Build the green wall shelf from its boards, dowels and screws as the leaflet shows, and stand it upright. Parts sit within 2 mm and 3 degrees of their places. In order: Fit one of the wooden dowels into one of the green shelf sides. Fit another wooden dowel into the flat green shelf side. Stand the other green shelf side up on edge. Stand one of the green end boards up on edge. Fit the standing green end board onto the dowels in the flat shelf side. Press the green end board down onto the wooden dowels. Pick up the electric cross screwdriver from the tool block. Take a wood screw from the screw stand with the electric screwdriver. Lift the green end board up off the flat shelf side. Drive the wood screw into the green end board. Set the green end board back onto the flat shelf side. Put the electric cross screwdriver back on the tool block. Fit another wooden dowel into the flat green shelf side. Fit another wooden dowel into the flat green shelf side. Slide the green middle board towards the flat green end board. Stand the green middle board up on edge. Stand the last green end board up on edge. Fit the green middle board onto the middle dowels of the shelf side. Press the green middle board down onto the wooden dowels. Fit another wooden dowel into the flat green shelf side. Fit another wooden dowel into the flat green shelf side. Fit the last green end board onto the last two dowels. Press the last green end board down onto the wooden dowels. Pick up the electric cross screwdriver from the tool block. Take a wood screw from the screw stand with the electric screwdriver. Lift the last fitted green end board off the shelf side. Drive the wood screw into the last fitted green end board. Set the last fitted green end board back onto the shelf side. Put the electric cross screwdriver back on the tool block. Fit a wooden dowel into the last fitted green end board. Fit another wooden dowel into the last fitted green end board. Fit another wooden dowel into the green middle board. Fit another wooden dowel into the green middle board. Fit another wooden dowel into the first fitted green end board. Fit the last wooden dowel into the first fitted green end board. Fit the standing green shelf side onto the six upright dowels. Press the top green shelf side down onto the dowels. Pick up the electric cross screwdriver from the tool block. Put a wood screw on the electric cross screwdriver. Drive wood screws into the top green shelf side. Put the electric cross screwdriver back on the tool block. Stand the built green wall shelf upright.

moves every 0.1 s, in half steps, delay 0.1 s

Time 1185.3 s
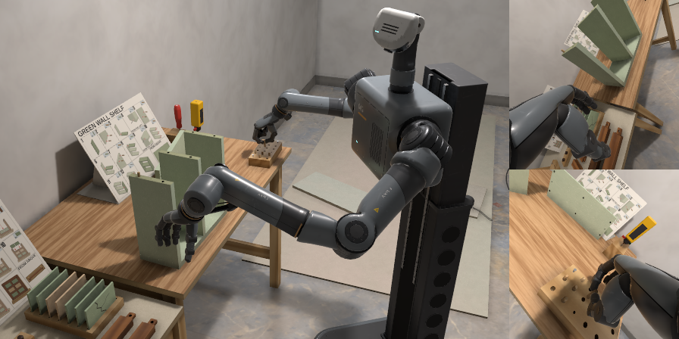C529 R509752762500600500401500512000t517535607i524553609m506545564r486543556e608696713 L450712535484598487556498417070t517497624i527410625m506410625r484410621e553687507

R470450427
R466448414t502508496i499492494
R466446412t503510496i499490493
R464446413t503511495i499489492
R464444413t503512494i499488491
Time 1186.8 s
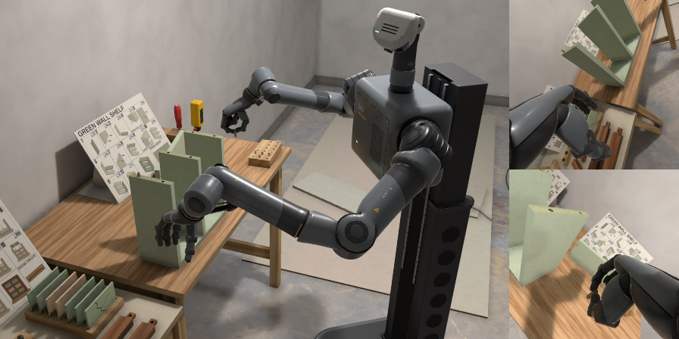C529 R480708694500600500401500513000t516535607i524553609m506545564r486543556e580693721 L450712535484598487556498417070t517497624i527410625m506410625r484410621e553687507

R464444413
R466444414
R466444414
R463444415t505513494
R464442413
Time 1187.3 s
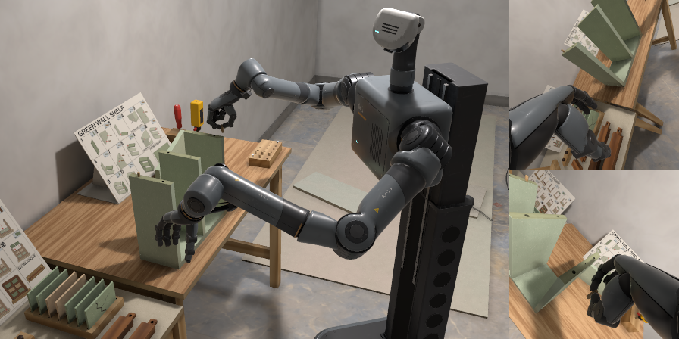C529 R470693671500600500401500513000t516535607i524553609m506545564r486543556e555683720 L450712535484598487556498417070t517497624i527410625m506410625r484410621e553687507

R464444413
R464444413
R464446410
R462448409
R463450408499500502500e424460437
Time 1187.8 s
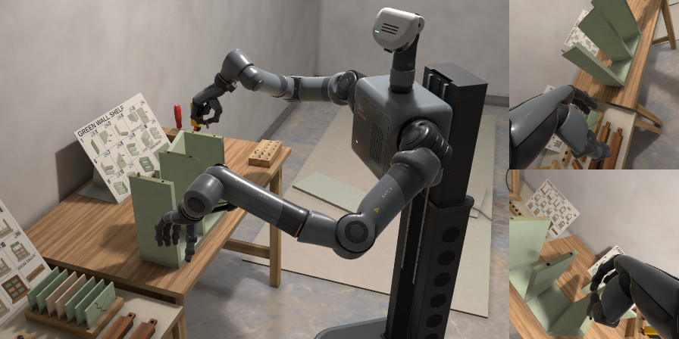C529 R459679648501600501401501513000t517535607i524553609m506545564r486543556e529673707 L450712535484598487556498417070t517497624i527410625m506410625r484410621e553687507

R463452408e431450434
R462456409e438460427
R462460407e443470416
R462466407e452472414
R463478408
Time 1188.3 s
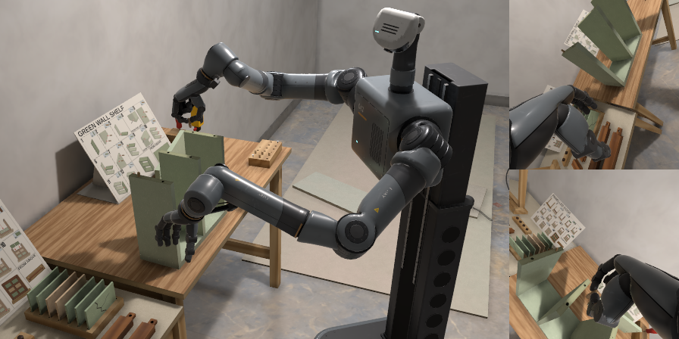C529 R448667623501600501401501513000t517535607i524553609m506545564r486543556e512662686 L450712535484598487556498417070t517497624i527410625m506410625r484410621e553687507

R464496413
R467518420
R468540425
R471562432
R474576439
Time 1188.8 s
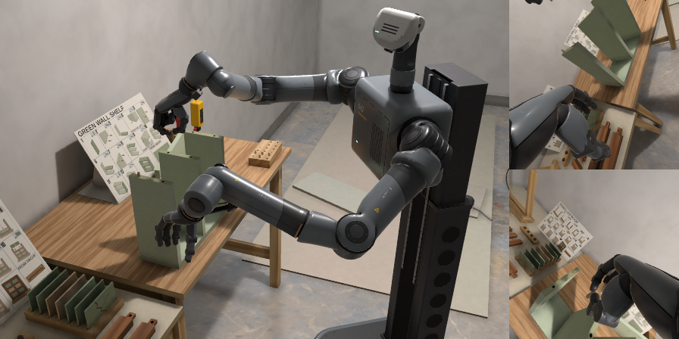C529 R439671601501600501401501513000t517535607i524553609m506545564r486543556e506661667 L450712535484598487556498417070t517497624i527410625m506410625r484410621e553687507

R477578448
R480570458
R488558475
R495546489
R499526497t504512495i499488491m500500499e503508507
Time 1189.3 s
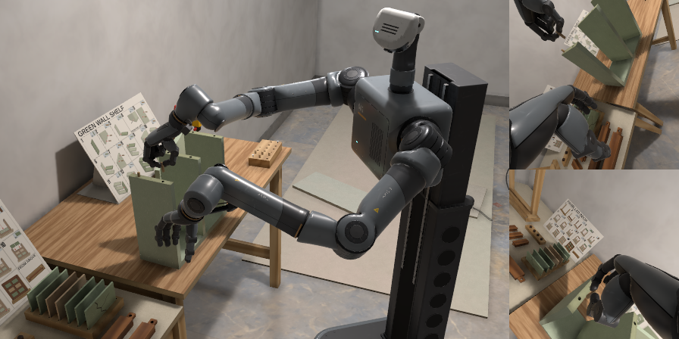C529 R434688590501600501401500512000t517535608i524553609m506545564r486543556e506667660 L450712535484598487556498417070t517497624i527410625m506410625r484410621e553687507

Rt503507497i499491494
Rt503506498i500493495
hold
R500502500
R497508501t502507497i499492494
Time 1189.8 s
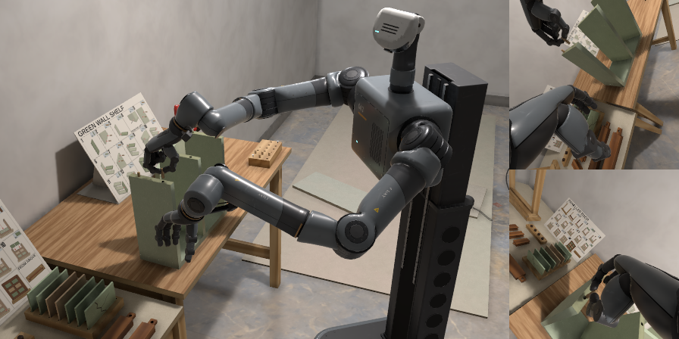C529 R434691589500600500401500512000t518535608i524553609m506545563r486543556e506667661 L450712535484598487556498417070t517497624i527410625m506410625r484410621e553687507

R497514501
R499514502t502508497
R500510500i499491494
R500508500
R500510500
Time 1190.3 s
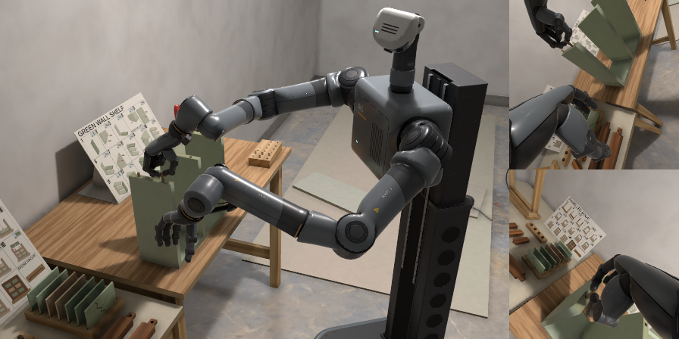C529 R433694589500600500401500512000t518535608i524553609m506545563r486543556e507669661 L450712535484598487556498417070t517497624i527410625m506410625r484410621e553687507

R500510500
R500510500
Rt502510496i499490493
R500510500t503512495i499489492
Rt503513494i499488491
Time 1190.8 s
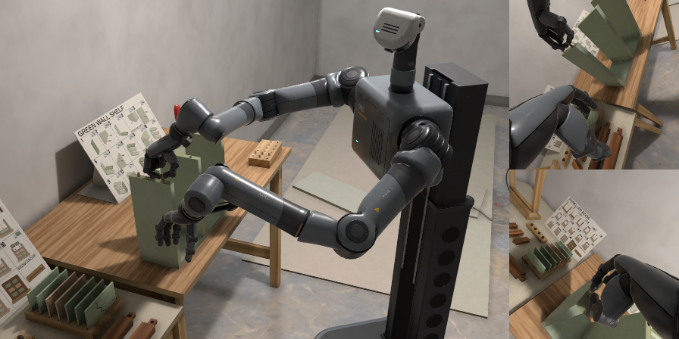C529 R433695589500600500401500512000t518534608i524552608m506545563r486543556e507669661 L450712535484598487556498417070t517497624i527410625m506410625r484410621e553687507

Rt503515493i499487490
Rt502512495i499489493
R500504500t501504499i500496498
R500502500t500499500i500501500
Rt500498500
R499498502t500498500i500502500
R494482501t500498500i500503500
R493468500t501495500i501508500m500500502r500499502
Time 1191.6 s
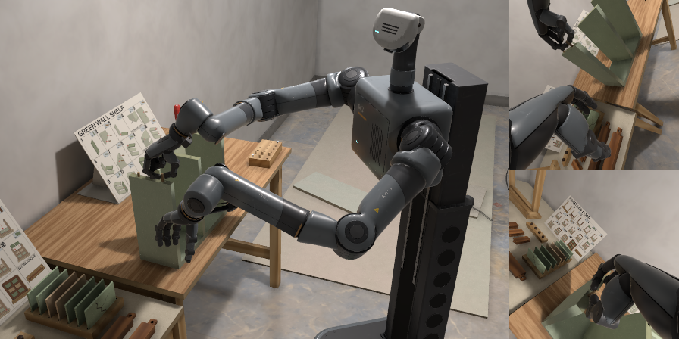C529 R433694589500600500401500512002t517531608i525555609m506545563r486543556e506669660 L450712535484598487556498417070t517497624i527410625m506410625r484410621e553687507

R488478497t501494499i501508500m500500506r500499505
R483500496t500496500r500497506
R487516498t499500500m500500506r500498507
R496524499t499503500m500500505r500499505
R499534502m500499505r500500504
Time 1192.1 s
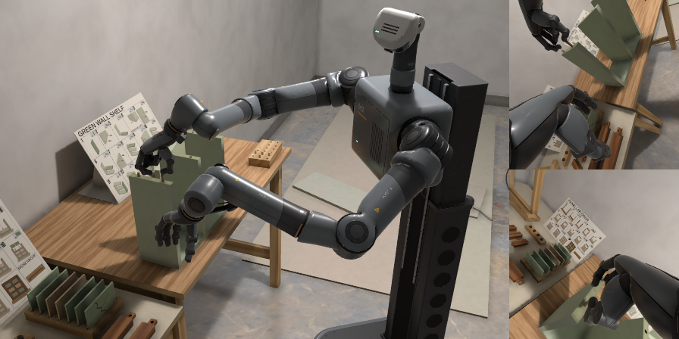C529 R430692589500600500401500512009t517528607i525563609m506544571r487540564e506667658 L450712535484598487556498417070t517497624i527410625m506410625r484410621e553687507

R496542502t500502501m500499504
R493548503
R492550504t500501503
R491546503501502498500t500500505
hold
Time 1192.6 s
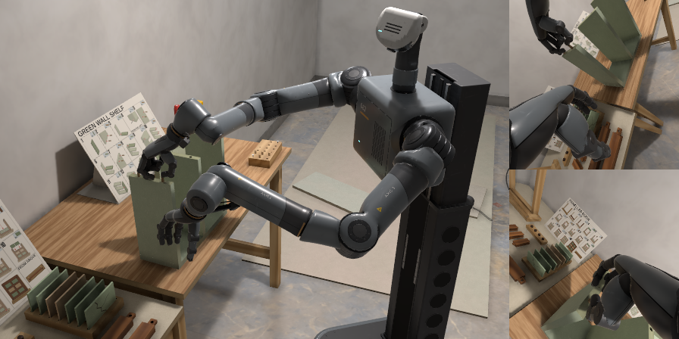C529 R431695588499600499401499512005t517531603i525563609m506543575r487540566e507669658 L451711535484598487556498417070t517497624i527410625m506410625r484410621e553687507

R488542504t501498507
Rt501498508
Rt501497508
R489544505t501497508
R491548503t502496508
R492550502
R493552503
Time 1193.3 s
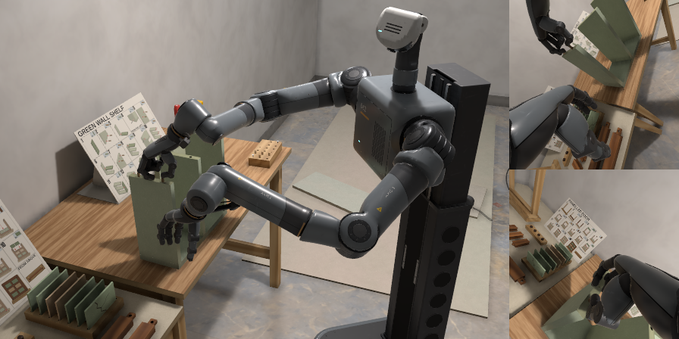C529 R431695588499600499401499513004t517532605i525563609m506543575r487540566e507670658 L451711535484598487556498417070t517497624i527410625m506410625r484410621e553687507

Rt502494508
hold
R490550501t501492509
Rt501491508 L491508496
R491546499
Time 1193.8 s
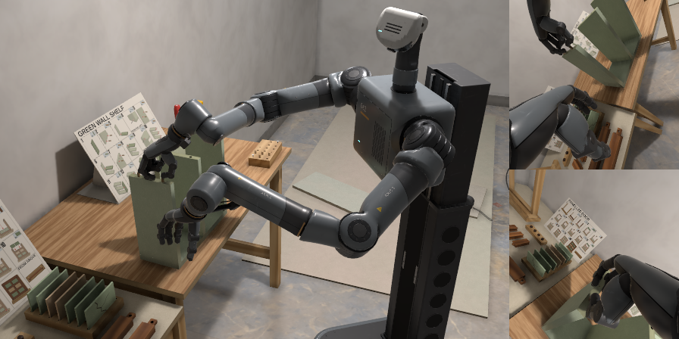C529 R432695589499600499401499513003t518533605i525563609m506543575r487540566e507670658 L451711535484598487556498417070t517497624i527410625m506410625r484410621e553687506

R490528501t501490509
R491504503t501490509e498490506
R496478517t501490508 L491506499
R507456536502498501500t500491505 L494502501
R525448567499496502500t499497500
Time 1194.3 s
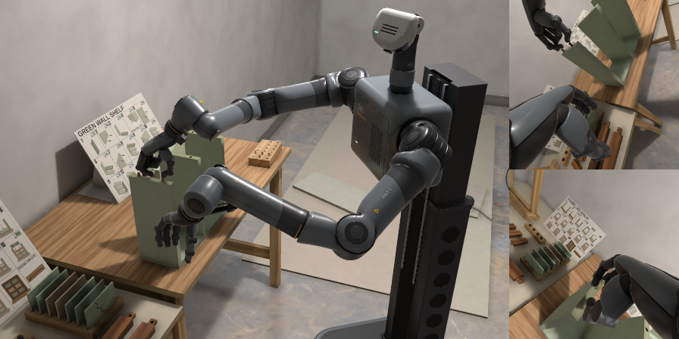C529 R431690592500600500401500512013t519523613i525563609m506543575r487540566e506667662 L449713534485598487556498417070t517497624i527410625m506410625r484410621e553687506

R538454591500494500500t499505496
R541464600501494498500t499507495
R538468601501494498500t499506496
R538470598501494498500e533492595
R538466598501494498500
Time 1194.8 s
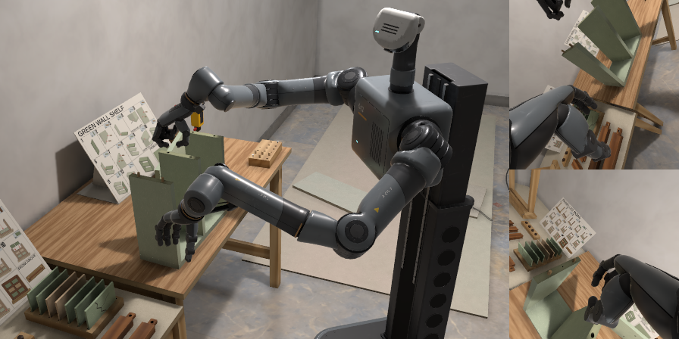C529 R441680617500600500400500507007t517529608i525563609m506543575r487540566e513667686 L449712535484598487556498417070t517497624i527410625m506410625r484410621e553687507

R539464599501494498500
R541466600501494498500
R539468599501494498500
R538470598501494498500
R539478596499494497500
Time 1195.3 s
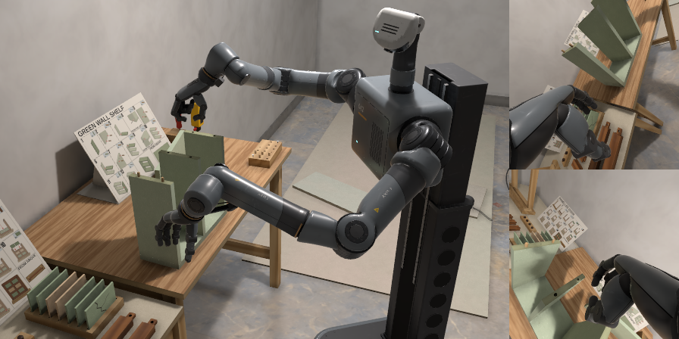C529 R452671644499600500400499501007t517529608i525563609m506543575r487540566e528664708 L450712535484598487556498417070t517497624i527410625m506410625r484410621e553687507

R540486597499494497500
R539496599501492498500
R539506596501492498500
R538520593501494498500
R536530594501494498500e573552528
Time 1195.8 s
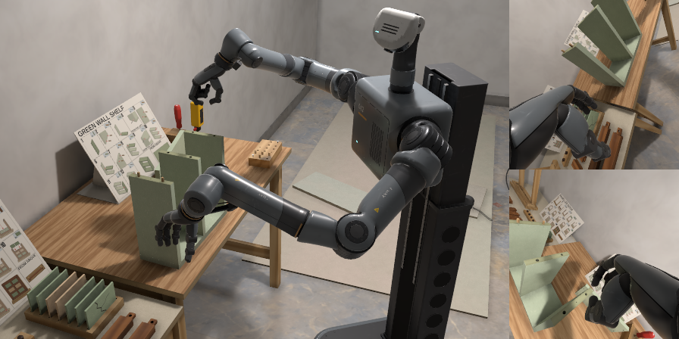C529 R463671670500600500400500495007t517529608i525563609m506543575r487540566e550664723 L450712535484598487556498417070t517497624i527410625m506410625r484410621e553687507

R536538594501494498500e568572514
R534546593501494498500e568572507
R534554588501494498500
R532560585501494498500
R530566581501494498500
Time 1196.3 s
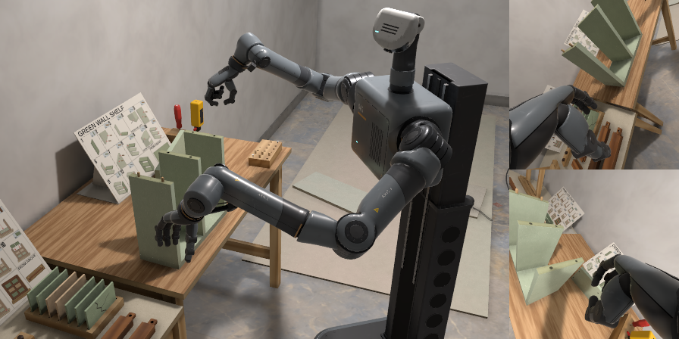C529 R473684694500600500401499489007t517530608i525563609m506543575r487540566e569683724 L450712535484598487556498417070t517497624i527410625m506410625r484410621e553687507

R528572577501494498500
R527578574501496498500
R528580572500496500500
R527580571500494500500
R527578571501494498500
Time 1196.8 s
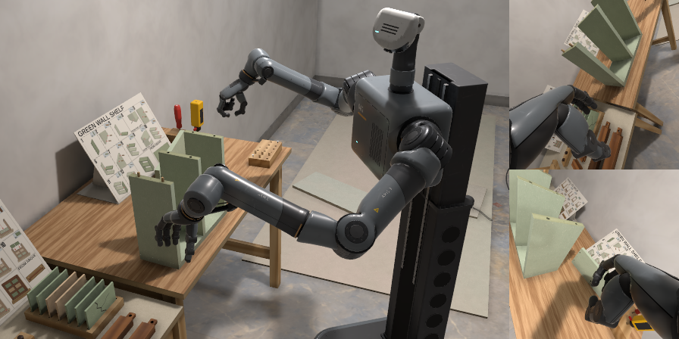C529 R481704714500600499401500484007t517530608i525563609m506543575r487540566e585694720 L450712535484598487556498417070t517497624i527410625m506410625r484410621e553687507

R527580571501494498500
R527580571500494500500
R527580571500494500500
R528578570500494500500
R528578570502494501500
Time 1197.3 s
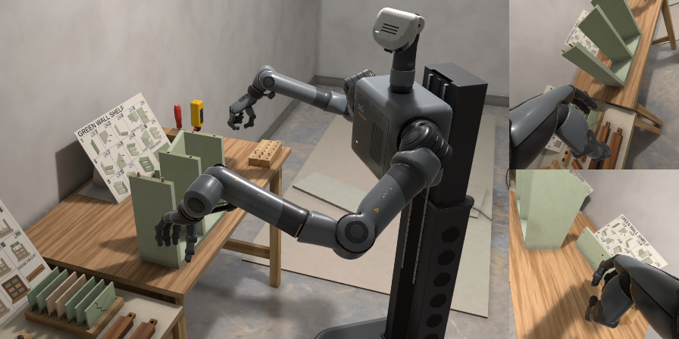C529 R489726733500600499402500478007t517530608i525563609m506543575r487540566e594698716 L450712535484598487556498417070t517497624i527410625m506410625r484410621e553687507

R527580571502494501500
R527578571500494500500
R527576571500494500500
R525572567500496500500
R523568562501496498500
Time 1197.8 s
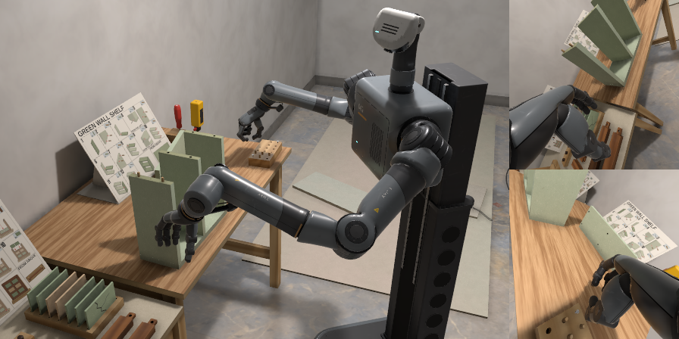C529 R497747752500600499404500473007t517530608i525563609m506543575r487540566e594700715 L450712535484598487556498417070t517497624i527410625m506410625r484410621e553687507

R520554549503496499500
R513538535502496501500
R508518517
hold
hold
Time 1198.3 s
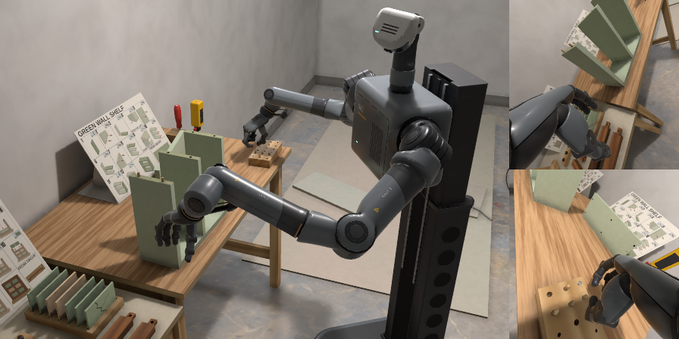C529 R501756760500600500405500470007t517530608i525563609m506543575r487540566e591700715 L450712535484598487556498417070t517497624i527410625m506410625r484410621e553687507

R500500500
hold
R500502500
R500514500
R501526498
R499528497
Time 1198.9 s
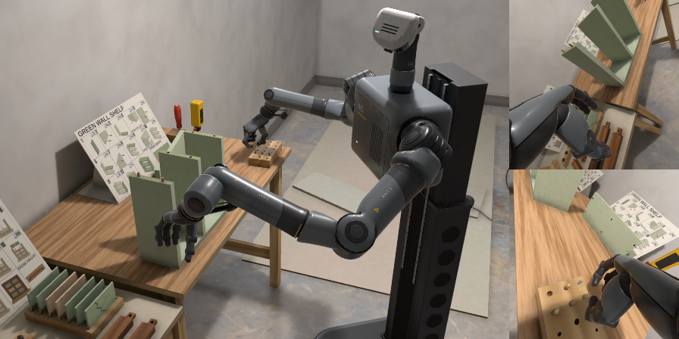C529 R501758760500600500404500470007t517530608i525563609m506543575r487540566e590701714 L450712535484598487556498417070t517497624i527410625m506410625r484410621e553687507

R498522499
R500520500
R500518500
R500512500
hold
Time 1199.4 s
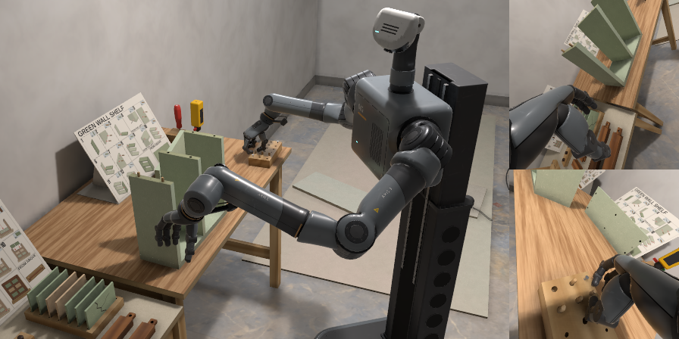C529 R500764760500600500404500470007t517530608i525563609m506543575r487540566e589702714 L450712535484598487556498417070t517497624i527410625m506410625r484410621e553687507

hold
Ri500498501
Rt500502500i499496501
Ri499495500
Rt500503500i499495500
Rt500504500i499495500
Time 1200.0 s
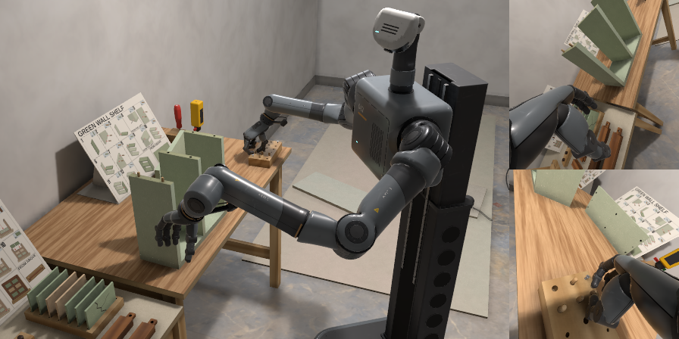C529 R500764760500600500404500470002t517531608i525558609m506543575r487540566e589702713 L450712535484598487556498417070t517497624i527410625m506410625r484410621e553687507

Ri499495500
Rt500503500i499495500
Rt500499499i500499499
Rt501503498i500497497m500500499r500500499
Rt501506496i499494495m500500497r500500497
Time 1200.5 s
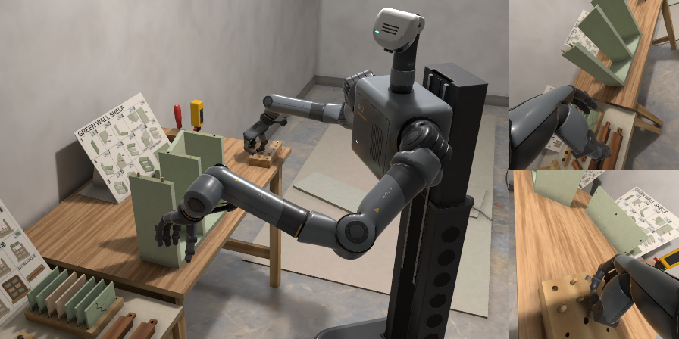C529 R500764760500600500404500470000t517533607i525554609m506543574r487540566e589702713 L450712535484598487556498417070t517497624i527410625m506410625r484410621e553687507

Rt502509496i500492495
Rm500500497r500500497
Rt502508497m500500497r500500497
Rm500500497r500500497
Rm500500497r500500497
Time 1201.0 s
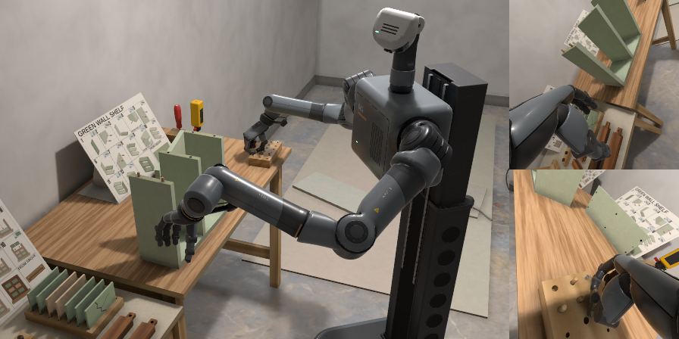C529 R500764760500600500404500470000t517535607i525553608m506544570r487540562e589702713 L450712535484598487556498417070t517497624i527410625m506410625r484410621e553687507

Rm500500497r500500497
hold
Rm500500497r500501498
R500496500t502511495i499489493m500500497
R500488500t502512495i499488493r500501499
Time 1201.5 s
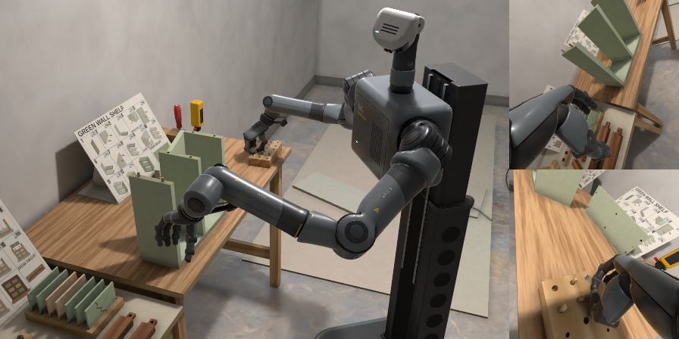C529 R500764760500600500404500470000t517535607i525553608m506544565r487541558e589702713 L450712535484598487556498417070t517497624i527410625m506410625r484410621e553687507

R502480501m500501498r500501499
R502478501t503513494i499487492r500501499
R500474500t503511495i499489493r500501499
R500466500t503507497i499493496r500501499
R497460491t503505498i500494497
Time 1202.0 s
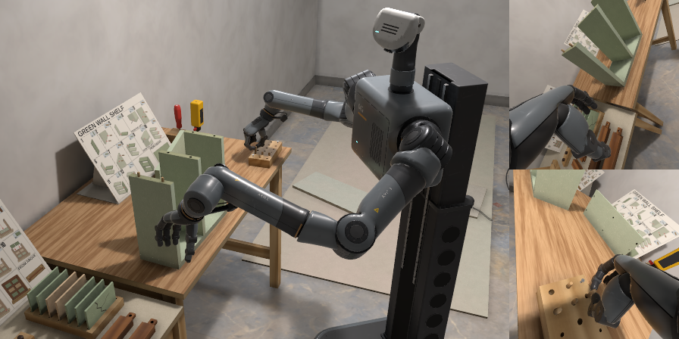C529 R500757760500600500404500470000t516535607i524553609m506545563r486542557e591701715 L450712535484598487556498417070t517497624i527410625m506410625r484410621e553687507

R491458474
R484456453
R477450434500498500500t502506497
R472444421t502507497i499494496
R469440414t502508496i499492495
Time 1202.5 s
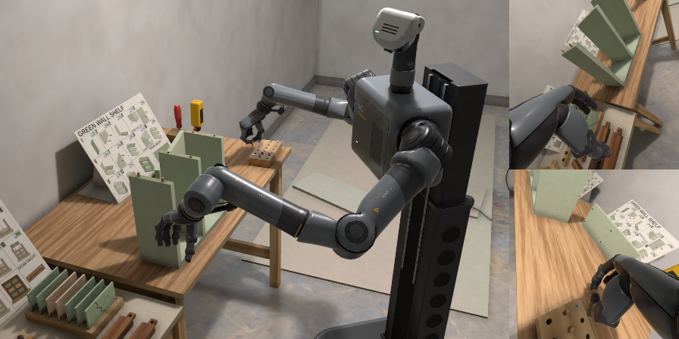C529 R495744746500600500405500470000t517535607i524553609m506545563r486543556e595700714 L450712535484598487556498417070t517497624i527410625m506410625r484410621e553687507

R469440414498498499500t502510495i499491494
R469440414t503511494i499490493
R469440414500498500500t503512494i499489492
R468440415500498500500t504513493i499488491
R468438415
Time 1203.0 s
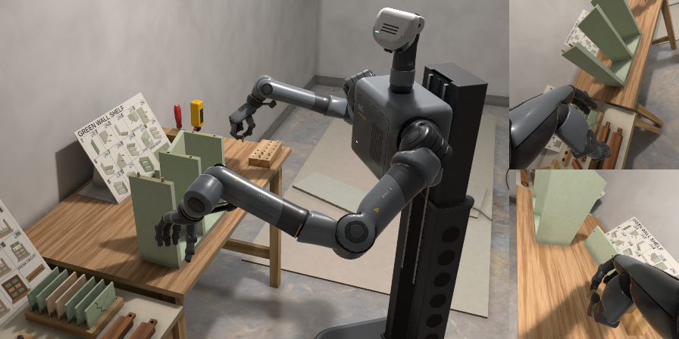C529 R486727723500600500405500468000t516535607i524553609m506545563r486543556e592699715 L450712535484598487556498417070t517497624i527410625m506410625r484410621e553687507

R469438414500498500500
R469440414500496500500e462484513
R468440415
R468440415
R469440414499498502500t504512494i499489493
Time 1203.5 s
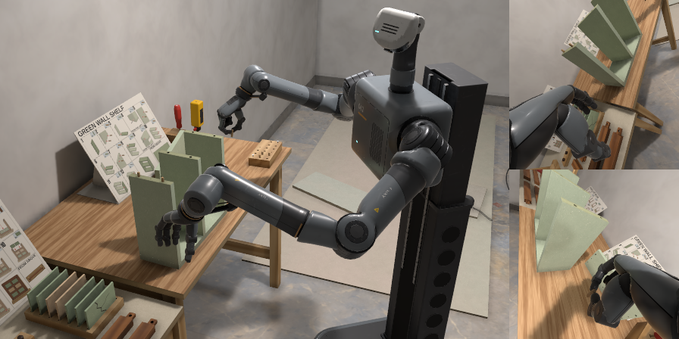C529 R476711700500600501406501467000t516535607i524553609m506545563r486543556e580695719 L450712535484598487556498417070t517497624i527410625m506410625r484410621e553687507

R469438414t504513493i499488492
R469440414
R468442415498498499500t504512494i499489493
R465442416t503511494i499490493
R463444415499498502500t504512494i499489493
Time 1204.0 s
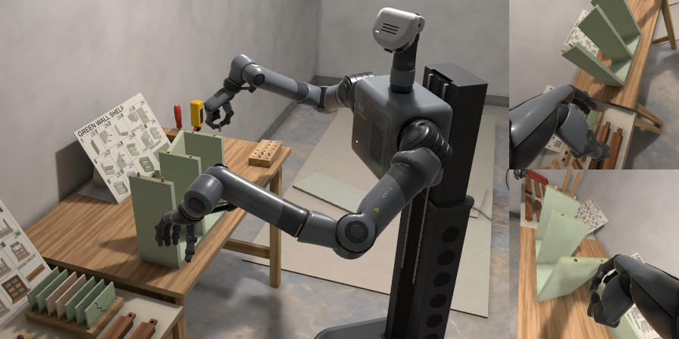C529 R467695677501600500406501465000t516535607i524553609m506545563r486543556e561687720 L450712535484598487556498417070t517497624i527410625m506410625r484410621e553687507

R460448413t503511495i499490494
R456454415499498502500t504512494i499489493
R452458414t504514493i499488491
R446470415
R440484421499498502500
